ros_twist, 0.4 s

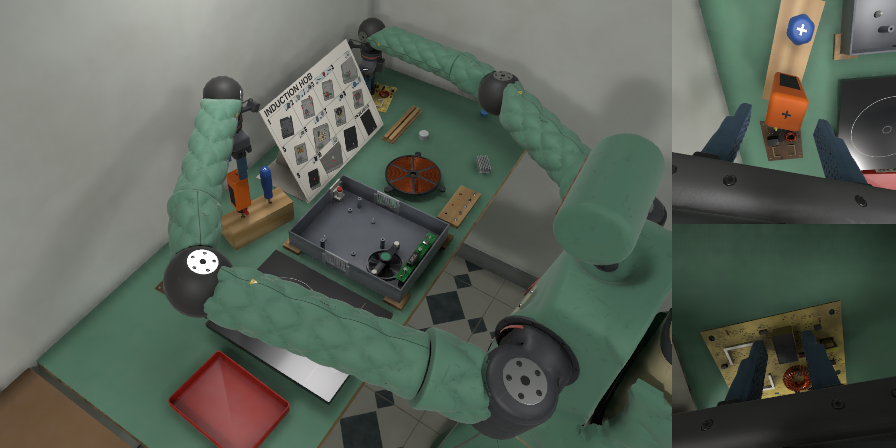R 1028 -617 27, 0 0 -100, 35 -94 0, 36. L 898 99 252, 0 0 -100, -98 21 0, 64. Base. Camera 1 787 1289, 42 -51 -75, -76 -64 0

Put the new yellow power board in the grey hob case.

right_twist: {linear: {x: 0.000, y: 0.001, z: -0.013}, angular: {x: 0.00, y: 0.00, z: 0.00}}
right_gripper: {position: 0.036}
left_twist: {linear: {x: 0.000, y: 0.000, z: 0.000}, angular: {x: 0.00, y: 0.00, z: 0.00}}
left_gripper: {position: 0.064}
cmd_vel: {linear: {x: 0.000, y: 0.000}, angular: {z: 0.000}}
